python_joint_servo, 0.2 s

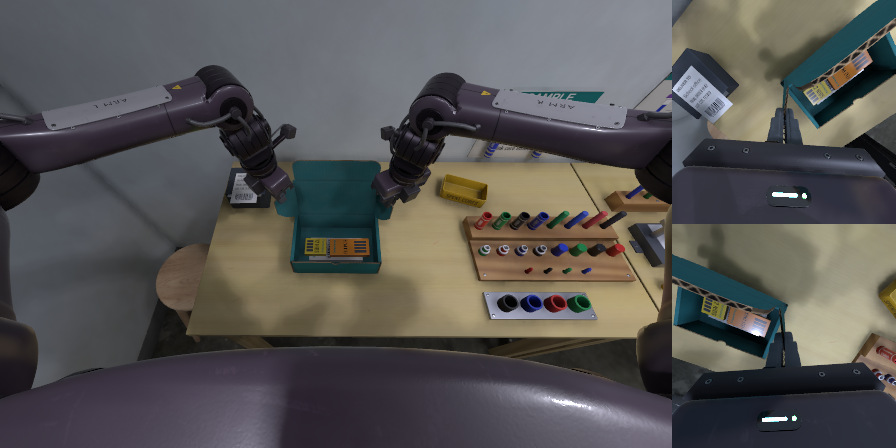R joints 90 36 -101 96 -71 -6 122, 519 -127 992, 14 7 -99, 46 -89 0, 2. L joints 88 37 -97 92 -73 -4 99, 531 136 993, 11 -11 -99, -71 -70 0, 2. Torso joints 831. Base. Head 0 58. Camera 125 0 1527, 53 0 -85, 0 -100 0
right.servo_j([1.574, 0.625, -1.762, 1.677, -1.247, -0.105, 2.132])
right.gripper.move(0.002)
left.servo_j([1.528, 0.647, -1.693, 1.602, -1.267, -0.064, 1.726])
left.gripper.move(0.002)
torso.move(0.831)
base.move(0.000, 0.000, 0.000)
head.move(0.001, 1.013)

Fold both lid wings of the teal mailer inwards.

right.servo_j([1.555, 0.587, -1.765, 1.661, -1.258, -0.134, 2.320])
right.gripper.move(0.000)
left.servo_j([1.506, 0.625, -1.695, 1.611, -1.273, -0.109, 1.919])
left.gripper.move(0.000)
torso.move(0.839)
